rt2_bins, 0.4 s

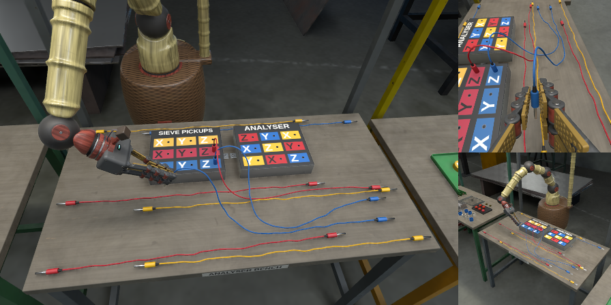R 662 50 158, 1 78 -63, 100 -1 1, 13. Base. Camera 1169 145 809, -66 10 -75, 11 99 3

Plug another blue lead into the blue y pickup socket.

0 72 131 118 186 128 128 255 128 128 128
